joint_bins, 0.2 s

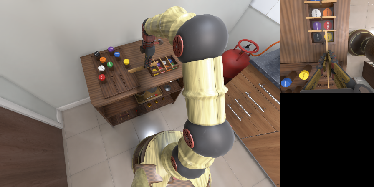R joints -12 16 25 82 1 56 -100, 629 132 875, -1 1 -100, -93 -36 0, 5. Torso joints 63. Camera 42 192 1535, 47 -1 -88, -2 -100 0

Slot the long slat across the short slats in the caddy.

142 135 125 120 128 132 114 0 128
